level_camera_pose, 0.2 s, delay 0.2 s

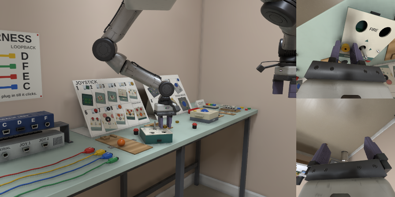R 538 114 939, 0 100 0, -5 0 100, 94. L 83 297 1121, 0 100 -1, -96 0 -26, 30. Base. Camera 362, 0 15 99, 100 -1 0
R634529485500600500495500600094 L521574530500600499404500474030 B500500500

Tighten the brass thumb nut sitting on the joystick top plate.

L521574530500600500411500454012
